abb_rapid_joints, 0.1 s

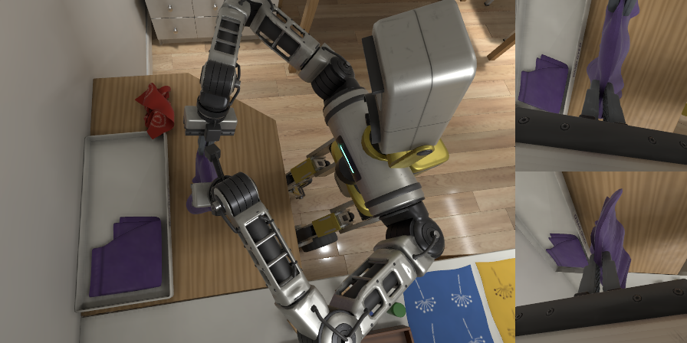R joints 115 52 -90 115 -77 81 -18, 429 -148 1036, 30 24 -92, -95 17 -26, 6. L joints 104 19 -79 94 97 -82 -25, 448 -37 1036, 20 -33 -92, -95 16 -26, 8. Torso joints 328. Base. Camera 448 139 1688, -18 -28 -94, -94 34 8
T_ROB_R: MoveAbsJ [115.0,52.0,-90.2,114.5,-77.2,80.6,-17.9], vmax, fine, tool0;
T_ROB_R: g_MoveTo 6.2;
T_ROB_L: MoveAbsJ [103.7,18.8,-79.2,93.5,97.2,-82.4,-24.9], vmax, fine, tool0;
T_ROB_L: g_MoveTo 7.6;
Set_torso [328.2];
Set_base [0.0,0.0,0.0];

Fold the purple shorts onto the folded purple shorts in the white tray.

T_ROB_R: MoveAbsJ [114.4,49.7,-90.6,113.0,-80.6,79.0,-17.5], vmax, fine, tool0;
T_ROB_R: g_MoveTo 4.1;
T_ROB_L: MoveAbsJ [103.2,20.4,-79.4,93.2,94.9,-81.1,-27.3], vmax, fine, tool0;
T_ROB_L: g_MoveTo 7.5;
